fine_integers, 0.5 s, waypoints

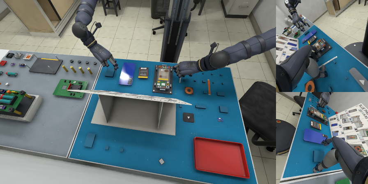R 353 -331 63, 0 1 -100, 29 96 1, 94, tips 15 -8 124, 24 101 126, 6 102 125, -10 40 66, -21 39 60. L 299 92 29, -11 -7 -99, 3 100 -7, 21, tips 17 -22 107, 16 -73 109, 6 -44 74, -10 -40 66, -21 -39 60. Base. Camera 804 9 649, -46 -18 -87, -27 96 -5
35337,-33102,6262,-4683,-31060,-109,9447,1460,-812,12422,2379,10099,12557,606,10169,12546,-982,4048,6604,-2150,3869,5967,29863,9188,2911,-574,-30281,1106,2120,1658,-2210,10749,1633,-7276,10894,579,-4385,7416,-986,-4001,6605,-2137,-3863,5993,0,0,0

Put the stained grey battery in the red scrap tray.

35371,-33033,6280,-4684,-31061,-112,9458,1463,-866,12396,2378,10113,12575,603,10081,12565,-984,4054,6616,-2129,3866,5968,31746,1377,5938,1349,-30568,234,3582,1458,-1210,11149,1489,-8208,11256,574,-4389,7430,-993,-4106,6541,-2114,-3859,5999,2,2,-6
